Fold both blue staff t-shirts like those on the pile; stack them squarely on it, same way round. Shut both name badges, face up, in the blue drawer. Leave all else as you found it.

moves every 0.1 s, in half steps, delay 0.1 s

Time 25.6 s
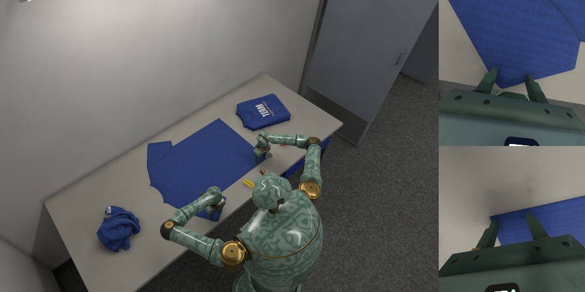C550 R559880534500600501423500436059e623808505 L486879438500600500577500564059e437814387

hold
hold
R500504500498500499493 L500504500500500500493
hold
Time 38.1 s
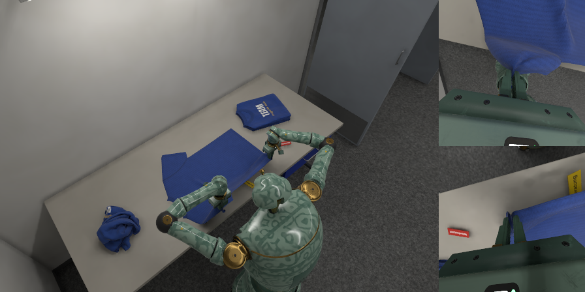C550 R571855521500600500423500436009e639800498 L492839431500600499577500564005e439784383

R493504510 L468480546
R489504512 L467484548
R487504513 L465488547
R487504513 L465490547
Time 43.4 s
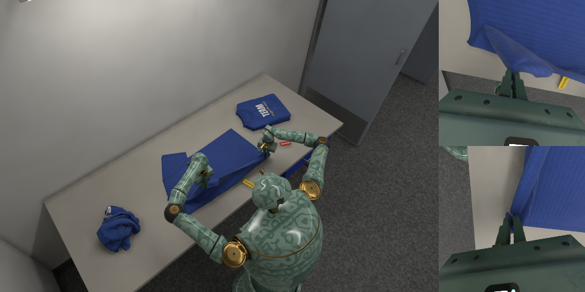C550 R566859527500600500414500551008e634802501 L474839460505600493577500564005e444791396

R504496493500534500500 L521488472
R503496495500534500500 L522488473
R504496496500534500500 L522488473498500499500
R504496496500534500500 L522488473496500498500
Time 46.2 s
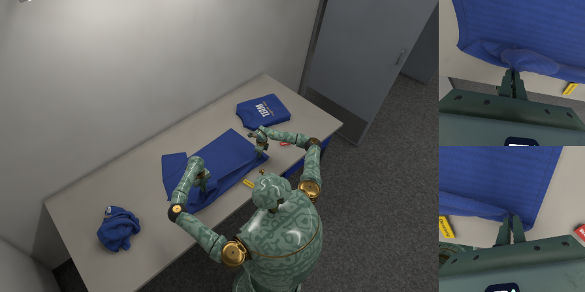C550 R557869535500600500541500591008e622810505 L469857465513598484577500564005e447805404

R490518511 L484544519500500500500
R494516508 L488542514
R495516506 L490540511
R495518506 L493540510
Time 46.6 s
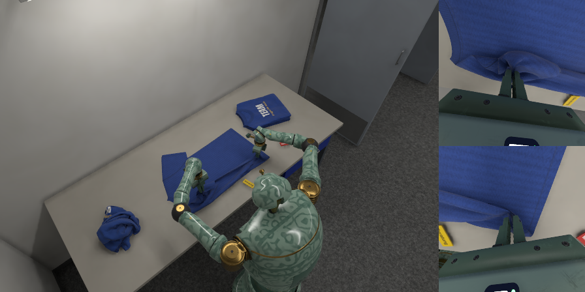C550 R555873537500600499543500590008e619812506 L466867469514598483577500564005e450811406

R495516506 L494542508
R496516504 L495538506
R496510503 L496524503
hold
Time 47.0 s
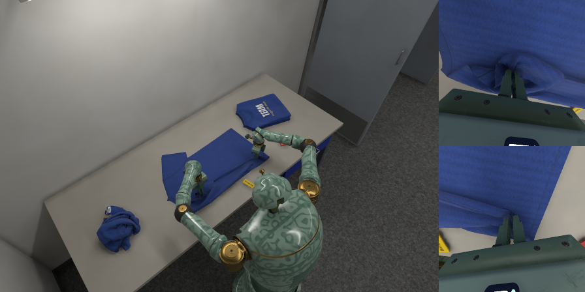C550 R553877538500600499542500591008e617813506 L464876471514598484577500564005e451816408

hold
hold
R505484494 L502470496502500501500
R510466489 L502440492504500504500
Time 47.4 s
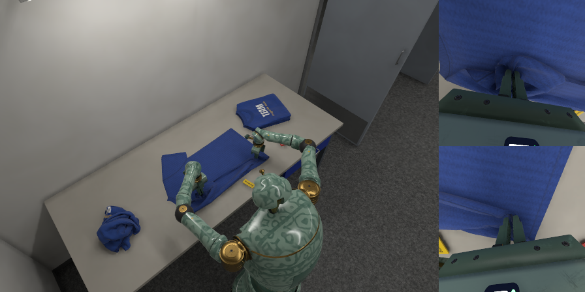C550 R554876538500600499543500591008e618813506 L464874471513598484577500564005e451815407

R513460488 L504430484504500504500
R513464487 L507434481504500504500
R513468487 L510440480504500502500
R514470485 L513444475504500502500
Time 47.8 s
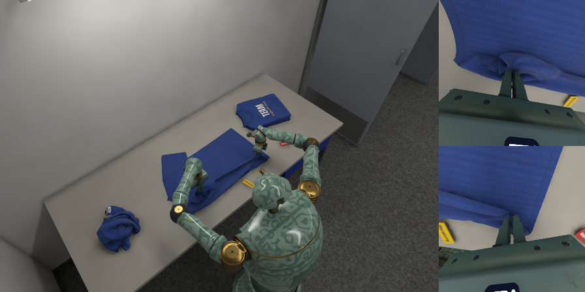C550 R556868535500600500542500591008e622810505 L465860467510599488577500564005e446806403

R516470481 L520446465504500504500
R517472480 L529448456504500504500
R519474480 L539452446504500504500
R520478479 L546456436504500504500
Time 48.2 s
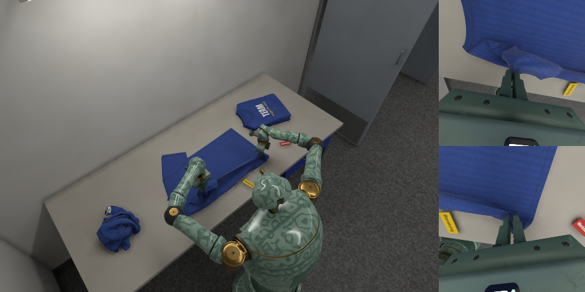C550 R560862532500600500542500591008e627807504 L471849458506600493577500564005e442797395

R520482479 L549464430504500504500
R519486480 L548476432504500504500e483482462
R518494482 L547492434504500502500e488492471
R517500484 L548504437502500501500
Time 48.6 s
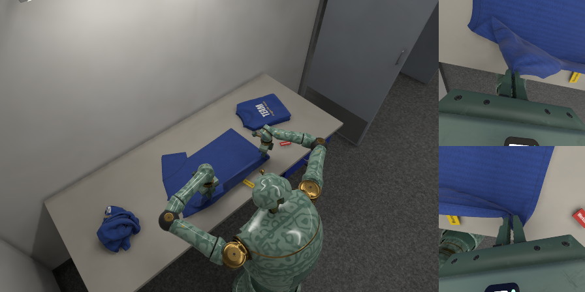C550 R564859527500600500542500591008e632807502 L482844444502600497577500564005e438792387

R517502484 L547512439502500501500
R514502485 L544518439501500503500
R513504487 L541524445501498503500
R513504488 L536524451504500502500
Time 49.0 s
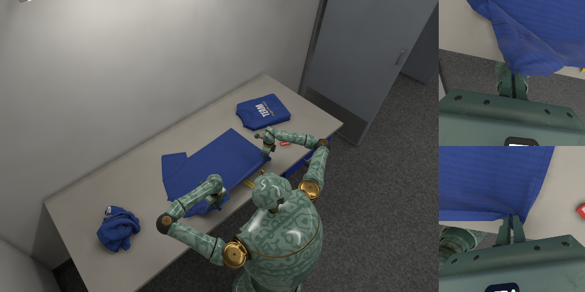C550 R567860524500600500542500591008e635807500 L491848431500600499577500564005e437791384

R512506490 L532524458502500501500
R510506489 L529524461e498514504
R509506491 L524524465
R508508493 L520526470
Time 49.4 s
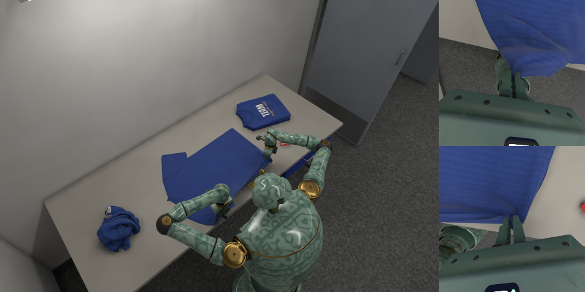C550 R569862522500600500543500591008e637807499 L497853423500600500577500564005e437793384

R508510493 L517528475
R507510495 L514526480
L508514488
L503504495
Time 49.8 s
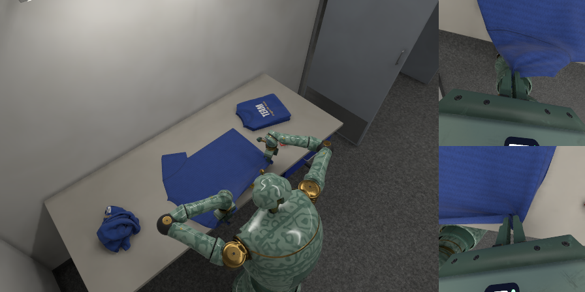C550 R570864521500600499543500591008e639808499 L500858419500600500577500564005e437796385

hold
hold
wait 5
R497498501 L485486517
R496496504 L469472536
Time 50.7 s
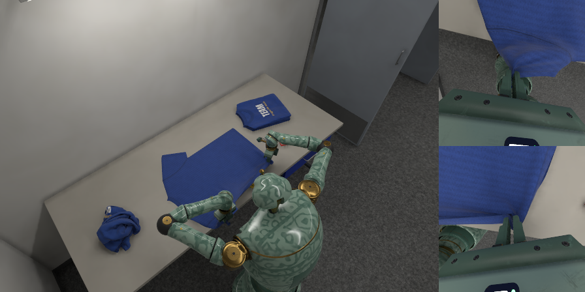C550 R570864521500600499543500591008e638808499 L499857421500600500577500564005e436796385

R494496508 L461470545
R492498507 L460476547
R492498507 L460482547e500502500
R492498507 L460488547e497510501
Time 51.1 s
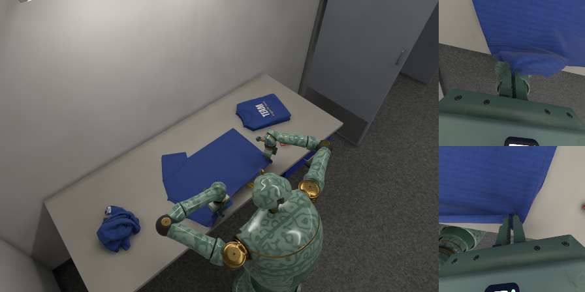C550 R568863523500600499543500590008e637808500 L491852431500600499577500564005e436794383

R491500509 L457496550498500499500
R488504510 L455502553496500498500
R487506512 L454508555496500496500
R487508513 L455510558496500496500
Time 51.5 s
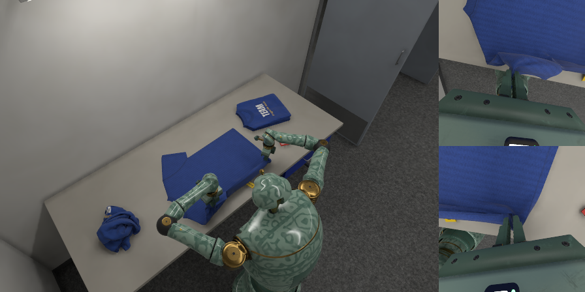C550 R566864525500600499543500590008e634808501 L481852442503600497577500564005e437797386

R487510513 L457512554496500496500
R487512513e483498507 L460514549495500497500
R487512512 L464516545496500498500
R487510512 L469520540496500498500
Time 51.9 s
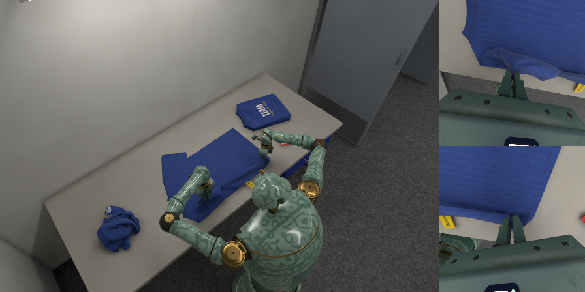C550 R562867528500600499543500590008e630809503 L473855453506599492577500564005e439800391

R489512512 L470524537497500496500
R489512512 L473528536497500496500
R489514512 L474532534496500498500
R487514512 L477534531496500498500
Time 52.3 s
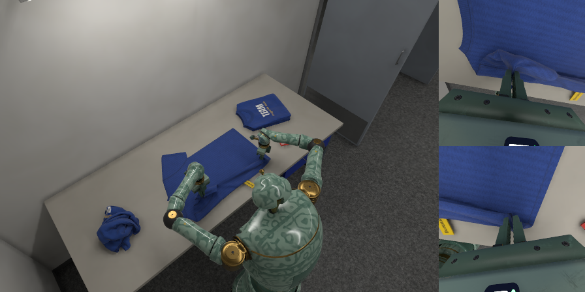C550 R560870531500600499543500591008e627810504 L466861461509599489577500564005e442805397

R490516511 L480538526496500498500
R490514511 L483538520496500498500
R493508505 L489522512
R499502502
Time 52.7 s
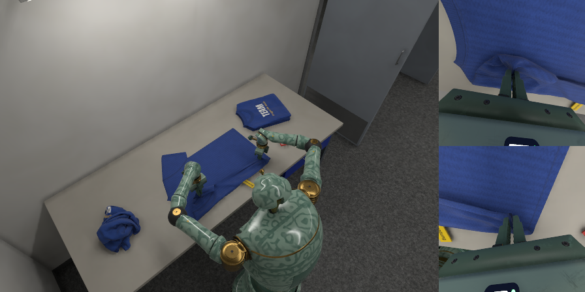C550 R557873533500600499542500591008e624811505 L463868466511598486577500564005e445810402

hold
L501500498
hold
hold
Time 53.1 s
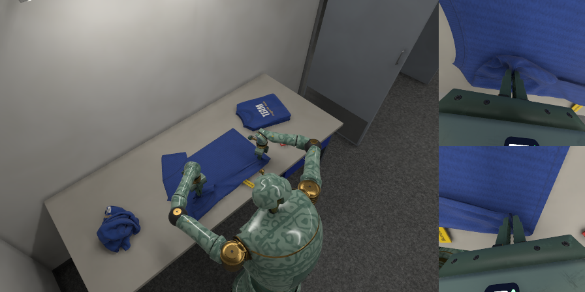C550 R558873533500600500543500591008e624811505 L463869466511599486577500564005e445810402

hold
hold
R500502504 L492500507
R500506509 L485502517
R499508511 L482504522
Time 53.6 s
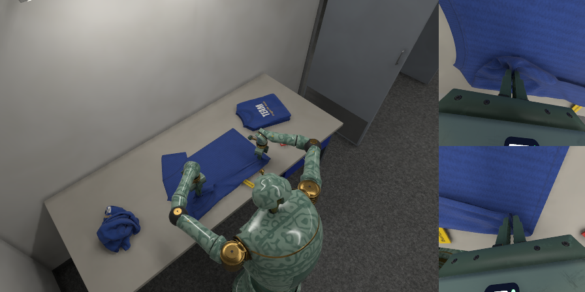C550 R558874534500600500543500590008e623812505 L461869467511598486577500564005e447811403

R500508509 L483504520500500500500
R500504504 L490502511
L496500503
hold
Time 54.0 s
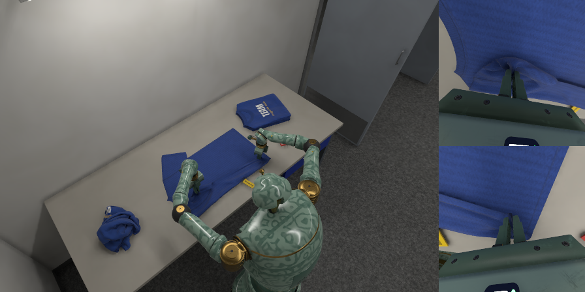C550 R557875535500600500543500590008e623812505 L459870470511598486577500564005e449811406

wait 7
R502500501500500500515 L501498498500500500518
hold
R500498500 L498498499
hold
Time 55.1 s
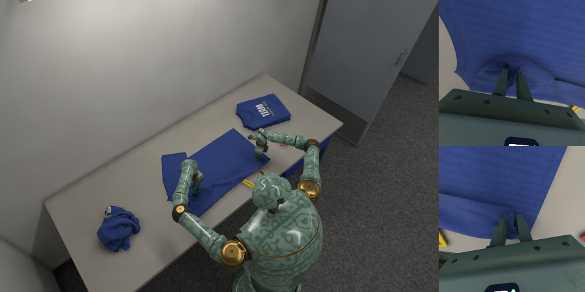C550 R558875536500600499543500590023e623812505 L459870470511598486577500564023e449811405

R501498498502500501522 L500498500500500500522
R501498498
R500498500500500500505 L499498502500500500505
R497494501 L496496504502500501500
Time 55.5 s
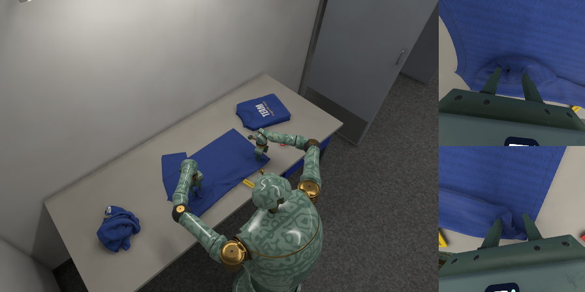C550 R558875536500600500543500590050e623812505 L458869470511598486577500564050e449811406

R496492503500500500505 L495494506504500502505
R496488503 L495488506505500503500
R496484504 L495486506504500504500
R494478508500492500500 L493482510504500504500
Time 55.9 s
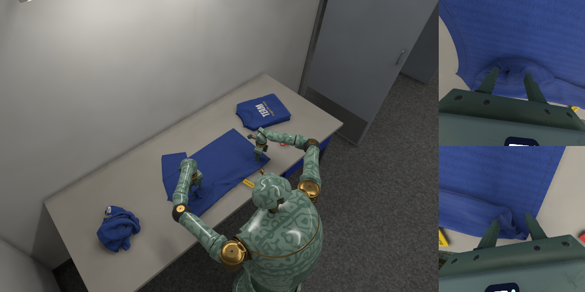C550 R557873536500600500543500590055e622811505 L457868472510599489577500564055e449810406

R492472512500482500500 L492478512508500506500
R487462516500478500500 L488468514510500507500
R484452519500478500500 L486462515510500507500
R482442522501478498500 L485456517509500509500
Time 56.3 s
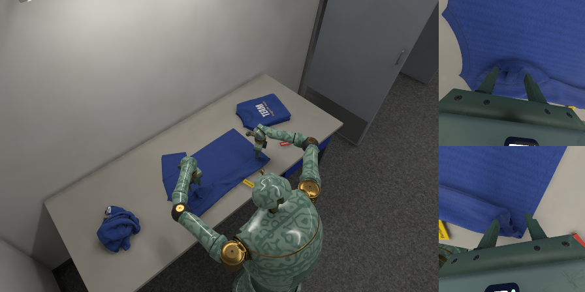C550 R554866539500600500531500595055e618807506 L455862475505600494577500564055e448807406

R479438523501478498500 L486452518509500509500
R485456517500484500500 L492466512506500505500
R495482506 L496486504
hold
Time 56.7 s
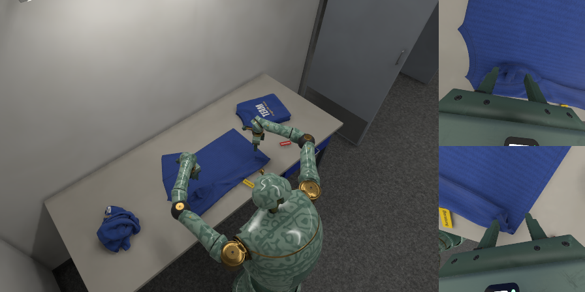C550 R551856543500600499518501598055e613803507 L452855478500600499577500564055e449803406

hold
hold
hold
B502499499
B504497499
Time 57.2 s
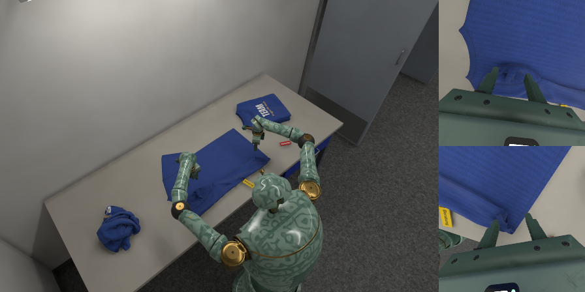C550 R551856544500600500518500598055e613803507 L452855478500600499577500564055e449803406

B506496498
B508495497
B509494497
R500498500 B511493497
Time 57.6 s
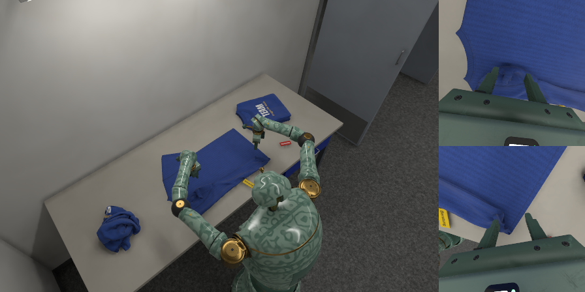C550 R552856547500600500519500598055e614803511 L453855482500600499577500563055e449803411

B512492496
B514491495
B515490495
B516490495
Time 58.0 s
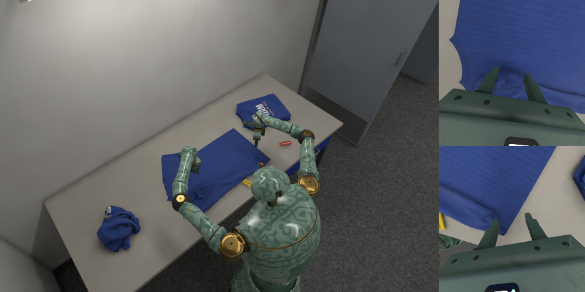C550 R553856554500600500520500598055e615803517 L453855490500600499578500562055e449803420

B517489494
B518488494
B519488494
B520488494
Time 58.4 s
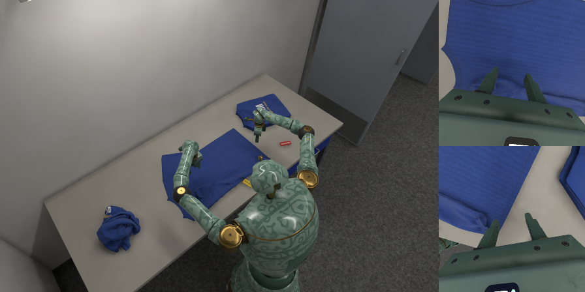C550 R556856563500600500522500598055e617803525 L455855501500600499579500561055e449803431

B520487493
B520486493
B520487493
B521487493
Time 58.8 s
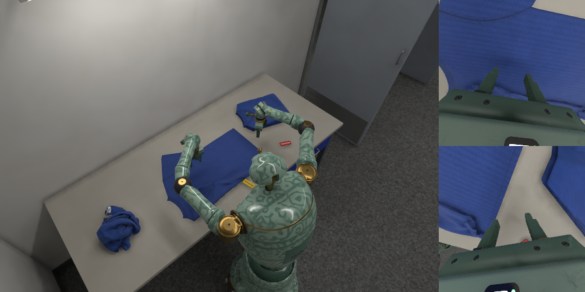C550 R559856574500600500524500597055e619803535 L457855514500600499580500559055e449803444

B521487493
B520487494
B519487494
B518488494
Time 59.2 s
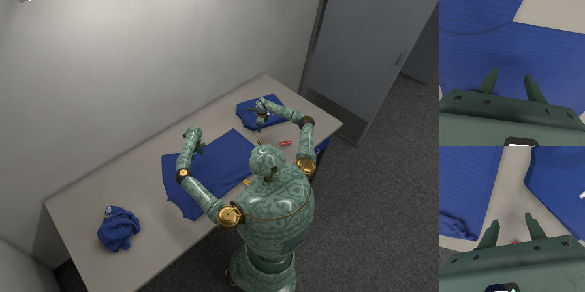C550 R562856585500600499526500597055e621803544 L458855527500600499582500558055e449803457

B518489494
B517489494
B516489494
B515490495
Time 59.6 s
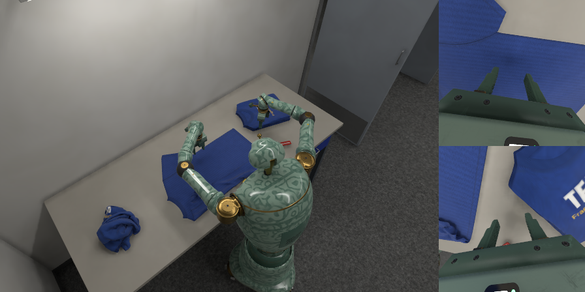C550 R564856594500600499527500596055e623803552 L460855538500600499583500556055e450803468

B514492496
B512493496
B510493496
B509494497
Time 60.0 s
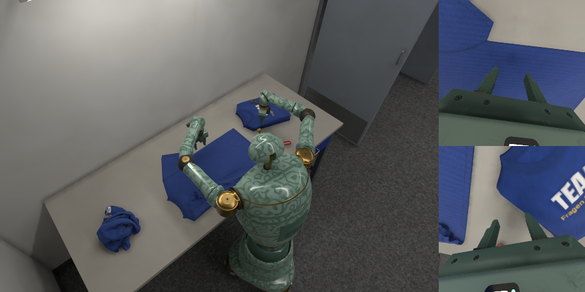C550 R567856601500600499529500596055e625803558 L461855546500600499583500555055e451803476

B507495498
B505497498
B504498499
hold
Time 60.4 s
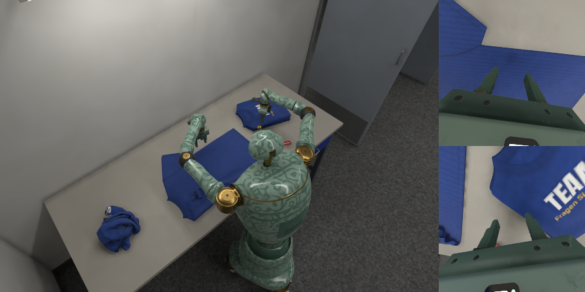C550 R568856604500600499529500596055e626803560 L462855550500600499584500555055e451803479

hold
hold
hold
E510501
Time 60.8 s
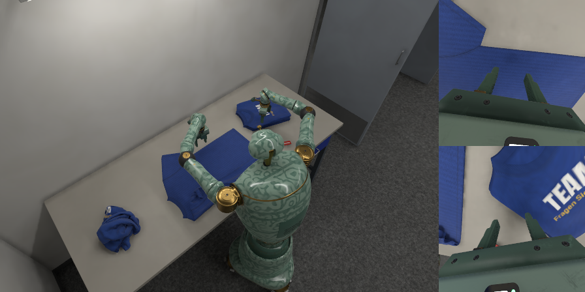C550 R568856604500600500529500596055e625803561 L462855550500600499584500555055e451803479

E533504
E559507
E573508
E563506
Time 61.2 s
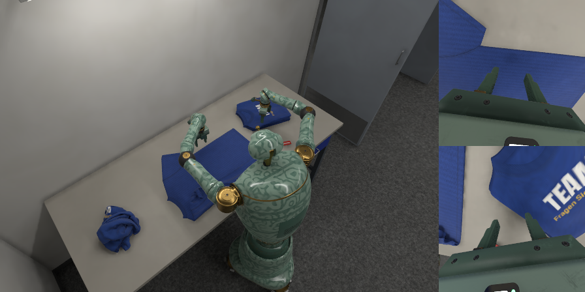C550 R568856604500600500529500596055e626803561 L462855550500600499584500555055e451803479

hold
hold
hold
hold
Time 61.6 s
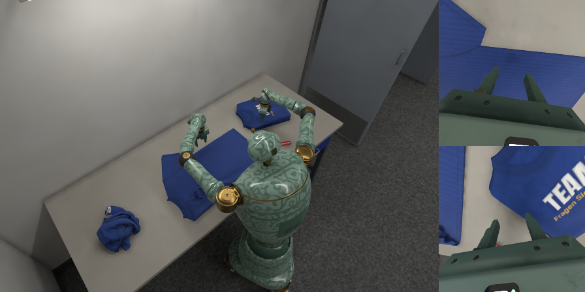C550 R568856604500600500529500596055e626803561 L462855550500600499584500555055e451803479

hold
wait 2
R483498496500492500500 L482500493500514500500
R464500494500482500497 L463500488500526500503
R455500492500478500500 L455502486500532500500
